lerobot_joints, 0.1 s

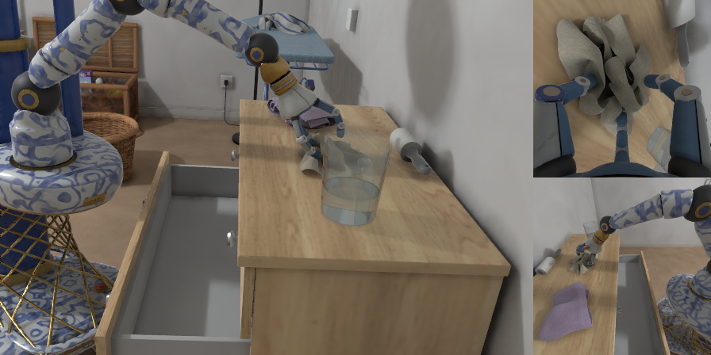R joints -43 37 -14 77 17 29 39, 634 392 359, 51 35 -79, 85 -36 39, 76, tips 0 -48 147, 38 22 146, -41 23 147. Torso joints 323. Camera 1305 -569 781, -60 69 -41, 73 68 7
{"j1.pos": -43.1, "j2.pos": 36.9, "j3.pos": -13.9, "j4.pos": 77.0, "j5.pos": 16.6, "j6.pos": 29.3, "j7.pos": 39.3, "grip.pos": 54, "thumb_x.pos": 0.0, "thumb_y.pos": -48.3, "thumb_z.pos": 146.6, "index_x.pos": 37.6, "index_y.pos": 21.7, "index_z.pos": 146.3, "middle_x.pos": -40.5, "middle_y.pos": 23.2, "middle_z.pos": 146.8, "t1.pos": 322.7}

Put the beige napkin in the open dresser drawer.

{"j1.pos": -42.9, "j2.pos": 37.3, "j3.pos": -13.8, "j4.pos": 76.5, "j5.pos": 16.6, "j6.pos": 29.3, "j7.pos": 39.3, "grip.pos": 48, "thumb_x.pos": 0.0, "thumb_y.pos": -43.3, "thumb_z.pos": 146.6, "index_x.pos": 33.6, "index_y.pos": 19.7, "index_z.pos": 146.3, "middle_x.pos": -36.6, "middle_y.pos": 21.2, "middle_z.pos": 146.8, "t1.pos": 322.7}
